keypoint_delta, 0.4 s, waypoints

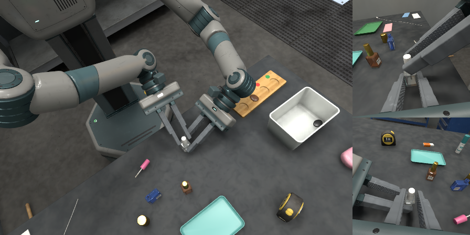R -75 656 297, 39 63 -68, -86 -2 -51, 26. L -65 705 294, -69 50 -52, -60 0 80, 27. Camera 724, -12 86 49, 99 14 0

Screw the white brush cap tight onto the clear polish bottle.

R527462453450573588450574587 L500500500503500496497500505
